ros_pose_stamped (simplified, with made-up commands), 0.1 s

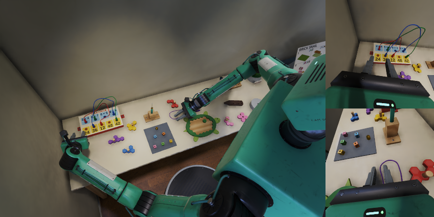R 465 -207 20, 40 63 -67, 85 -53 0, 22. L 757 288 183, 64 -49 -59, -61 -79 1, 35. Base. Camera 217 380 1108, 28 -45 -85, -79 -61 6
right_pose: {position: {x: 0.4651, y: -0.2067, z: 0.0198}, orientation: {x: -0.797, y: -0.445, z: -0.358, w: 0.197}}
right_gripper: {position: 0.0220}
left_pose: {position: {x: 0.7566, y: 0.2877, z: 0.1829}, orientation: {x: 0.845, y: -0.285, z: 0.428, w: 0.148}}
left_gripper: {position: 0.0353}
base: {forward: 0.0000, left: 0.0000, turn_left: 0.000}

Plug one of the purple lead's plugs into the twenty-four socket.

right_pose: {position: {x: 0.4661, y: -0.2072, z: 0.0149}, orientation: {x: -0.797, y: -0.444, z: -0.358, w: 0.196}}
left_pose: {position: {x: 0.7567, y: 0.2878, z: 0.1830}, orientation: {x: 0.845, y: -0.285, z: 0.428, w: 0.148}}
base: {forward: -0.0001, left: -0.0002, turn_left: 0.000}
